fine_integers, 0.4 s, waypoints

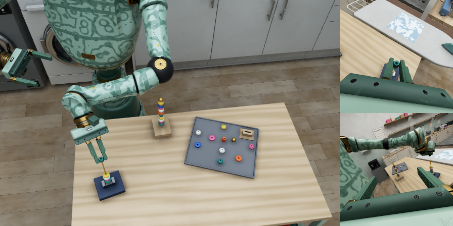R 344 -83 317, 2 100 -7, 99 -3 -14, 110. L 588 219 221, 54 48 -69, 66 -75 0, 17. Base. Camera 1075 565 1204, -59 -14 -80, -23 97 0
34428,-8284,31723,-13436,-11410,-10923,11000,58788,21873,22134,-24793,-9438,-10692,1679,0,0,0

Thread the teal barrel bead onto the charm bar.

34442,-8256,31721,-13436,-11411,-10923,11000,58821,21848,17040,-24804,-9442,-10698,1325,28,-13,1
